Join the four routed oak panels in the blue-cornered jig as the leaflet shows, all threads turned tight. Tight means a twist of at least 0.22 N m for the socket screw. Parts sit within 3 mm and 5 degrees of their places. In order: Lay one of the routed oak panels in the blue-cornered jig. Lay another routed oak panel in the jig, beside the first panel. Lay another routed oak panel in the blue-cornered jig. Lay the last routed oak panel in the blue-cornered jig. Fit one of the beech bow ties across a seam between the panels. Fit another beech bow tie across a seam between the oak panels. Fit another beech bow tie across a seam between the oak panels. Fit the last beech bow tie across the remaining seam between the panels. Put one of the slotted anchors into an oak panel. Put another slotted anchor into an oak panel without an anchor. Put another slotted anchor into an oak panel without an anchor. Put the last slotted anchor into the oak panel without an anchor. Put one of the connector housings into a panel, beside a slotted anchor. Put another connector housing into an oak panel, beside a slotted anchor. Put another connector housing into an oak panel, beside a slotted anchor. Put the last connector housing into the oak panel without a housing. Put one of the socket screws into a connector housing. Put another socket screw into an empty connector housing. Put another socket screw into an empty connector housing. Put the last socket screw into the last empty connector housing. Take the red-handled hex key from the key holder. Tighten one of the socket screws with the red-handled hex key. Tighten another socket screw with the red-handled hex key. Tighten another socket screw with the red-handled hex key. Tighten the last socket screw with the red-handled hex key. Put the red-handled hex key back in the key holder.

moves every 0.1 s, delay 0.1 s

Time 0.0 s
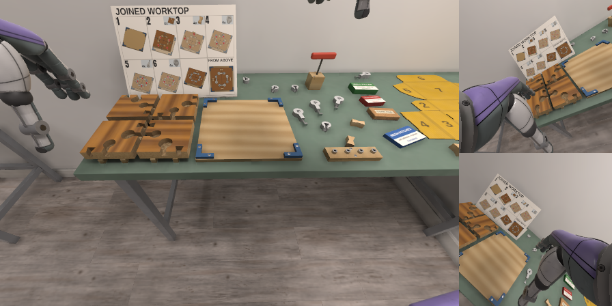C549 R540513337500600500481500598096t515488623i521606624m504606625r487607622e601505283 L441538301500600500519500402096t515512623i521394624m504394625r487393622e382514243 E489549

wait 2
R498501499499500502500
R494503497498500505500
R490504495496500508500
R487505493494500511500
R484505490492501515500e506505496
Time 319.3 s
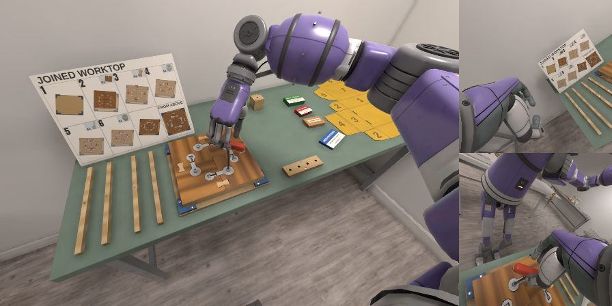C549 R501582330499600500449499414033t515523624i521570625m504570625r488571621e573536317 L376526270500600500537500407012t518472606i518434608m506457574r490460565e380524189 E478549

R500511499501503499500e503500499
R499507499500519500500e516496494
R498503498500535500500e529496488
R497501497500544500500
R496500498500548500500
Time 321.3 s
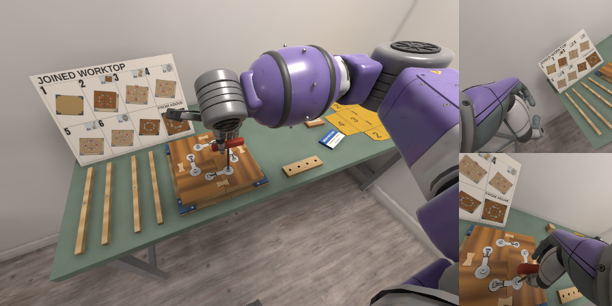C549 R496587333499600500525500597033t515522625i521570625m504570625r488572621e565535320 L376526270500600500537500407012t518472606i518434608m506457574r490460565e380524189 E478549

R503499503500539499500e469474504
R502499502499527499500t499501500e479483501
R501499501499513499500
hold
hold
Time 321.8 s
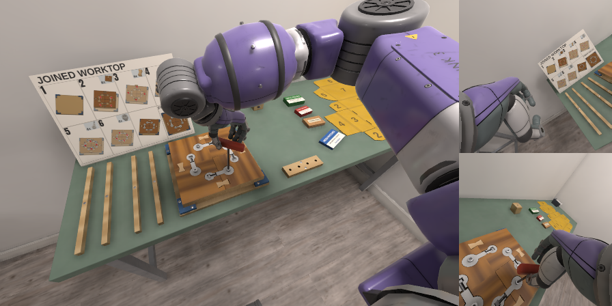C549 R497586334500600500575500566033t515523625i521570625m504570625r488572621e551524322 L376526270500600500537500407012t518472606i518434608m506457574r490460565e380524189 E478549

R500500500500500500500
Rt501500499
hold
R500499499500495500500e502493499
R499495499500485500500e508487498
R498491498500473500500t500502500e517486497
R498488497500461500500t501508499i500496500m500498500e529487495
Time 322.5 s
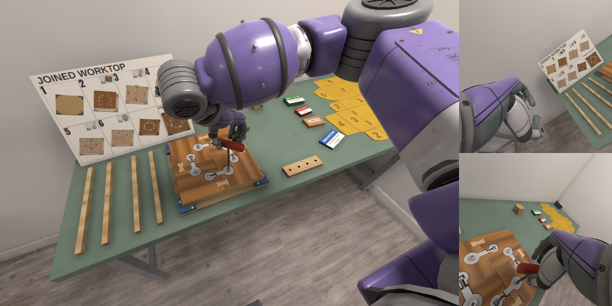C549 R497586334500600500569500573033t515523624i521570625m504570625r488572621e552521322 L376526270500600500537500407012t518472606i518434608m506457574r490460565e380524189 E478549

R498486496500454501500t500500501i500501500m500501500e537487491
R499488496500451500500
R500493495500451500500i500502500
R500498495500452500500t500498500
R501499496500451500500t500499500e547506480
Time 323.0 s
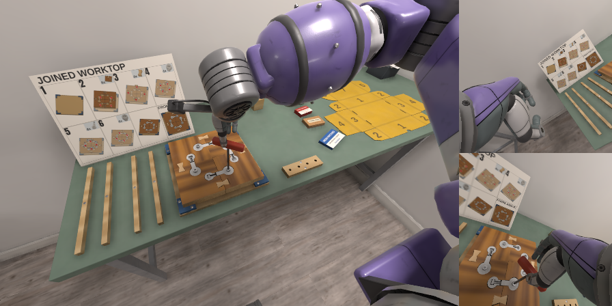C549 R496580332501600500501500600032t515524624i521571625m504571625r488572621e572517316 L376526270500600500537500407012t518472606i518434608m506457574r490460565e380524189 E478549

R502500496499450500500e542506479
R503500496499453501500e535506480
R503500498499456501500e524505485
R503499499500459501500
R503501499499460500500
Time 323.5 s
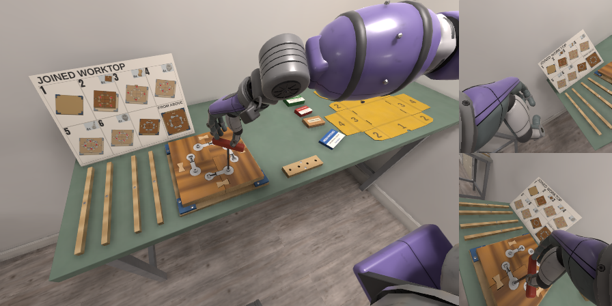C549 R497580329501600500417500556033t515523624i521571625m504571625r488572621e591520307 L376525270500600500537500407012t518472606i518434608m506457574r490460565e380524189 E478549

R503500499500461500500
R503500500500459500500e495514506
R505501500500454500500
R505501500499451500500
R504500501500451500500
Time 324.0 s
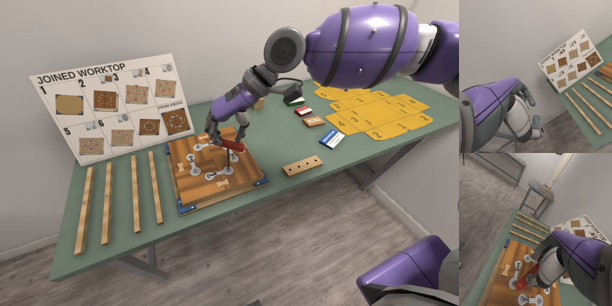C549 R499580329501600500402501481033t515523624i521571625m504571625r488572621e590525308 L376526270500600500537500407012t518472606i518434608m506457574r490460565e380524189 E478549

R503501502500454500500
R502503502500461500500
R502506501500471499500
R501510501500482499500e483501507
R501513500500491500500
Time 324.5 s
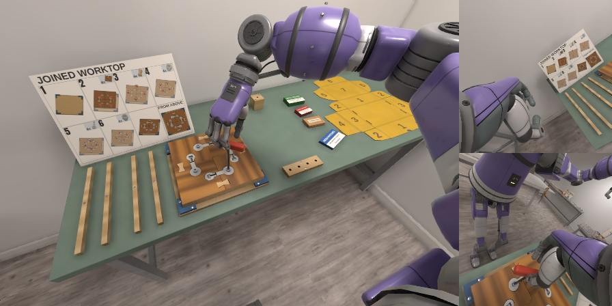C549 R501581330500600500442500419033t515523624i521571625m504571625r488572621e576529316 L376526270500600500537500407012t518472606i518434608m506457574r490460565e380524189 E478549

R501512500501497500500
R500510500501507499500
R498505499500524499500
R497502498500538500500
R497501498500545501500e534494483
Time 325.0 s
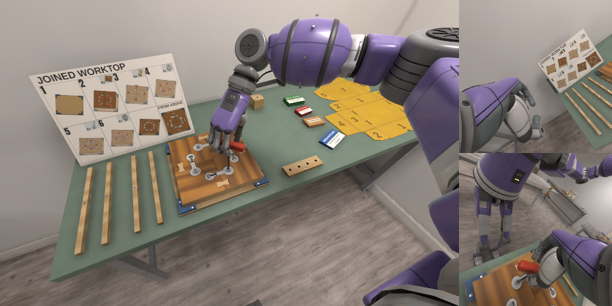C549 R501586330501600500436501423033t515523624i521571625m504571625r488572621e577531316 L376526270500600500537500407012t518472606i518434608m506457574r490460565e380524189 E478549

R497500498500548501500
R496499499500547501500
R495499499500545501500
R496500500500542501500
R496500501500540500500e505492496
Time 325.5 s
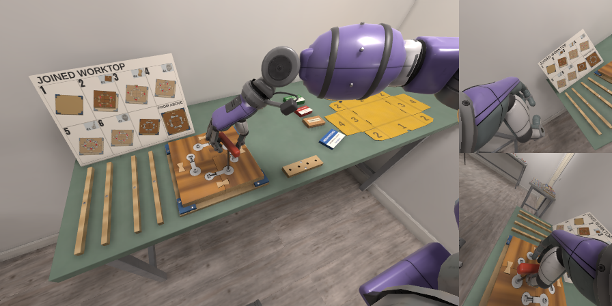C549 R499587329501600500400501498033t515523625i521571625m504571625r488572621e591528307 L376526270500600500537500407012t518472606i518434608m506457574r490460565e380524189 E478549

R497500501500539500500e499490500
R497499502500539500500
R496499503500540501500
R497500504500544501500
R497500504500549500500e466499520
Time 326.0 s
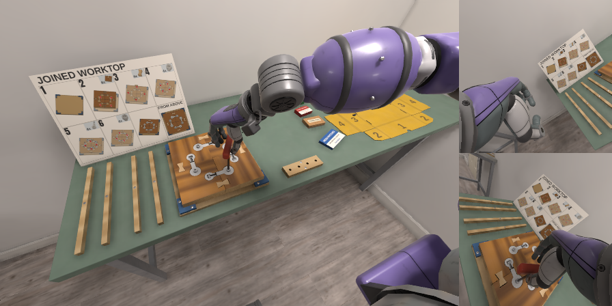C549 R497587330501600500425501566033t515523625i521571625m504571625r488572621e590525308 L376526270500600500537500407012t518472606i518434608m506457574r490460565e380524189 E478549

R498500505501549500500e458496521
R499500505501549500500e454498520
R500500505500550500500e452500518
R501501504499550499500e452501515
R501500504500549499500e453488510
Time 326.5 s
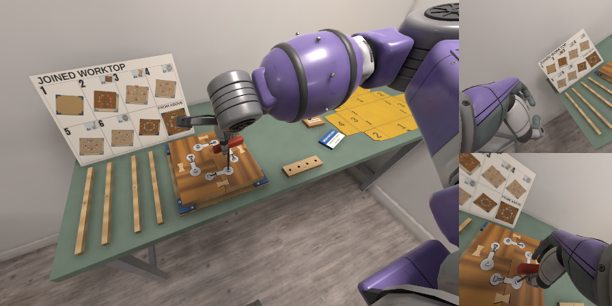C549 R497587332499600500506500600033t515523625i521571625m504571625r488572621e569525318 L376526270500600500537500407012t518472606i518434608m506457574r490460565e380524189 E478549

R502501503500547499500e457476505
R503500503500539499500e465473500
R502499502500528499500e475479498
R501499501500515500500
hold
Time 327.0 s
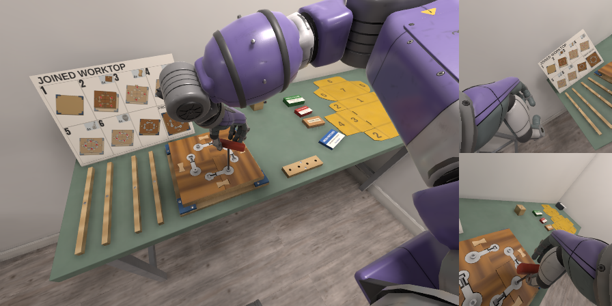C549 R498587334500600501570500572033t515523625i521571625m504571625r488572621e550515321 L376526270500600500537500407012t518472606i518434608m506457574r490460565e380524189 E478549

hold
hold
R499497499499488500500
R498493499499475500500
R498488498500463500500e526489495
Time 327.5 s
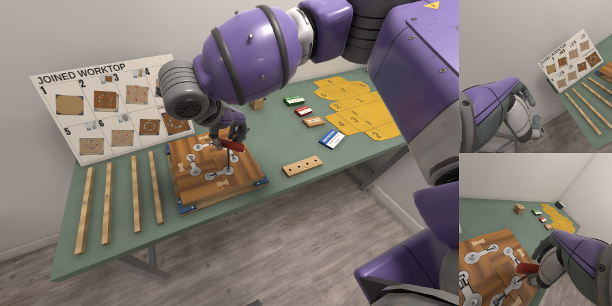C549 R497586334500600500567500574033t515523625i521571625m504571625r488572621e550515321 L376526270500600500537500407012t518472606i518434608m506457574r490460565e380524189 E478549

R498486497500455500500e535487492
R498488495500452500500e543492490
R499492495500452500500e546497488
R500495496500452500500e548504485
R501499495500451500500e549508482
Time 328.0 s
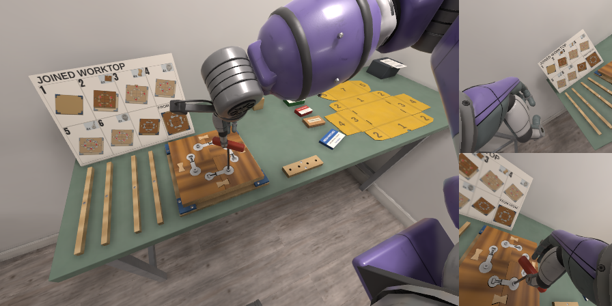C549 R496580332501600500488500599033t515523625i521571625m504571625r488572621e569510316 L376526270500600500537500407012t518472606i518434608m506457574r490460565e380524189 E478549

R502501495499452500500e544512480
R503500496499452501500e537511482
R503500498499455501500e527507485
R503501498499460501500
R503501499500463501500
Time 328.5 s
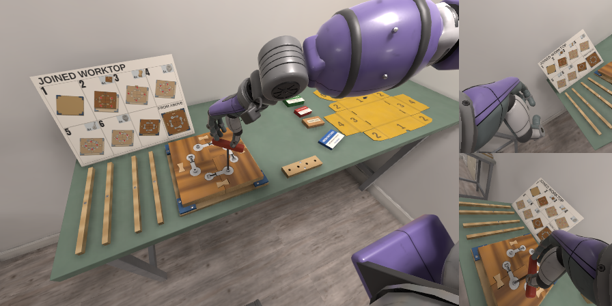C549 R497581330501600500416501554033t515523625i521571625m504571625r488572621e589515307 L375526270500600500537500407012t518472606i518434608m506457574r490460565e380525189 E478549

R503500500500464500500
R503499500500463500500e500520504
R503500500500459500500e495530509
R505501500500455500500
R504499501500451500500
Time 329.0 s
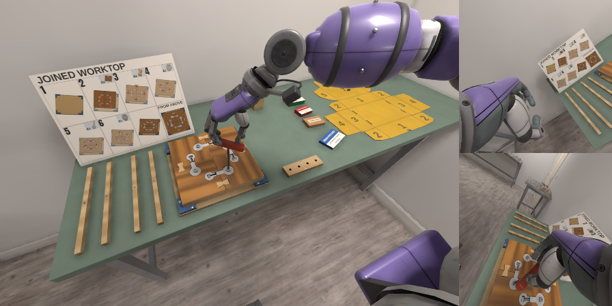C549 R499580329501600500401501486033t515523625i521571625m504571625r488572621e591523307 L376526270500600500537500407012t518472606i518434608m506457574r490460565e380524189 E478549

R504501501500450500500
R503502501500455500500
R502504502500463500500e469502515
R502507501500473500500
R501511501500485499500
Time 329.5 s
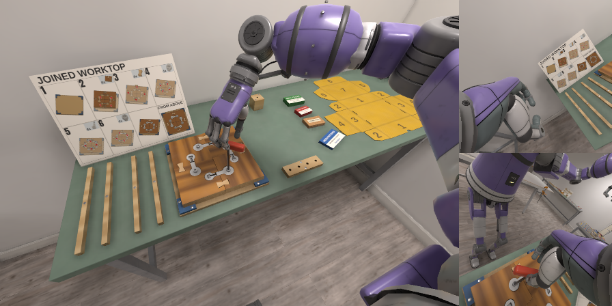C549 R501581330499600500441499419033t515523625i521571625m504571625r488572621e577527316 L376526270500600500537500407012t518472606i518434608m506457574r490460565e380524189 E478549

R501513500500494499500
R500513500
R500509500500512500500
R498504499500530500500
R497501498501541500500e532495485
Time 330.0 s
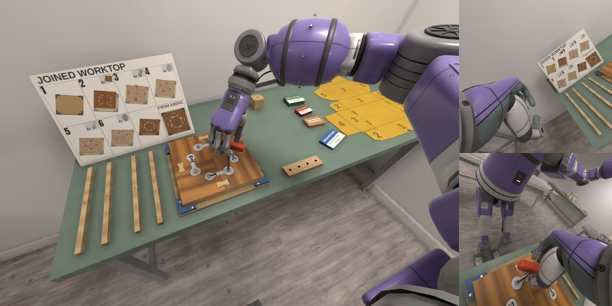C549 R501587330500600499438500422033t515523625i521571625m504571625r488572621e575530317 L376526270500600500537500407012t518472606i518434608m506457574r490460565e380524189 E478549

R497500497501547500500
R496499498500548500500
R496500499500545501500e523490485
R496500500500543501500
R496499500500541501500
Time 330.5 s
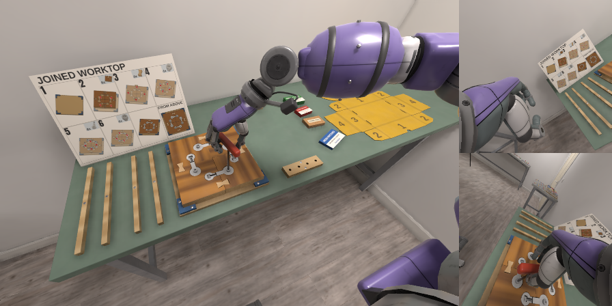C549 R499587329501600500400501494033t515523625i521571625m504571625r488572621e590526308 L376526270500600500537500407012t518472606i518434608m506457574r490460565e380524189 E478549

R496499500500539500500
R496500501500538500500
R496500503500540500500
R497500504500543500500
R497500504500546501500
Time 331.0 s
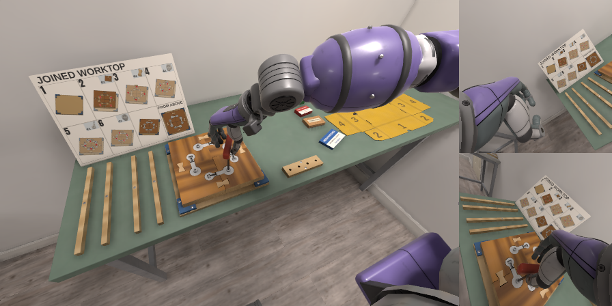C549 R497587330501600499423501563033t515523625i521571625m504571625r488572621e591524308 L376526270500600500537500407012t518472606i518434608m506457574r490460565e380524189 E478549

R497499505501549501500
R498500505501550500500
R499500505500549499500e453499520
R501500505500548499500e453498516
R502501504500550499500e452497513
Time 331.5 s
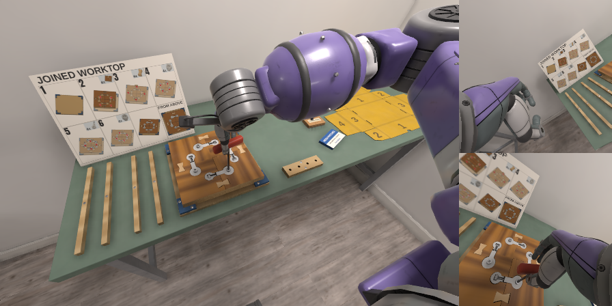C549 R496587332499600500501500600033t515523625i521571625m504571625r488572621e573525317 L376526270500600500537500407012t518472606i518434608m506457574r490460565e380524189 E478549

R502501503500550499500e454484509
R502500503500545499500e457473503
R502499503500536499500e467474499
R502499502500524499500e478482498
R502501500499511500500
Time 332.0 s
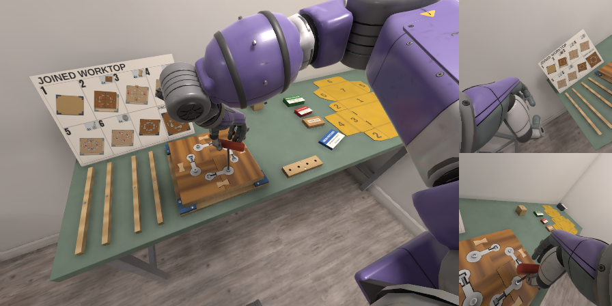C549 R497587334500600500571500570033t515523625i521571625m504571625r488572621e551517321 L376526270500600500537500407012t518472606i518434608m506457574r490460565e380524189 E478549

hold
R500500500
hold
hold
R498497500500488499500
R497492499500475499500
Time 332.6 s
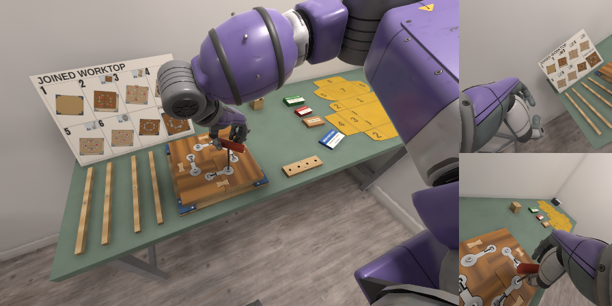C549 R498587334500600500575500566033t515523625i521571625m504571625r488572621e549515321 L376526270500600500537500407012t518472606i518434608m506457574r490460565e380524189 E478549

R498488497500464500500
R498486496500455501500e536488492
R498488496500451501500e542490489
R499492496500452500500e547496488
R500496496500452500500e549504486
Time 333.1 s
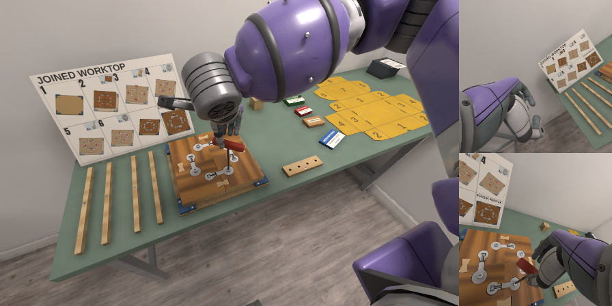C549 R496581333500600500515500599033t515523625i521571625m504571625r488572621e564510317 L376526270500600500537500407012t518472606i518434608m506457574r490460565e380524189 E478549

R501499495499452500500e548509483
R502500495499451500500e544511482
R503500496500453500500e537510483
R503500498499457501500e527506486
R503500498499460501500
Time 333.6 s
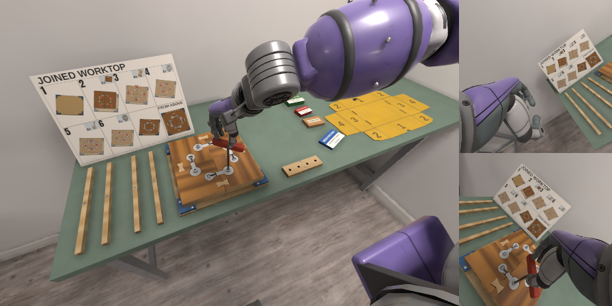C549 R497580330501600500431501572033t515523625i521571625m504571625r488572621e587514309 L376526270500600500537500407012t518472606i518434608m506457574r490460565e380524189 E478549

R503500499499462501500
R503501500500463500500
R503500500500463500500e500520504
R504500500500459500500e497531508
R505501500500454500500
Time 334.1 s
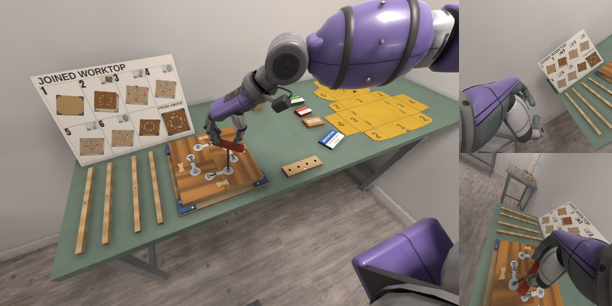C549 R498580329501600500400501509033t515523625i521571625m504571625r488572621e591519307 L375526270500600500537500407012t518472606i518434608m506457574r490460565e380524189 E478549

R505500501500451500500
R504500501499451500500
R503501502499455500500
R502504502500462500500e470502514
R501508501500473500500
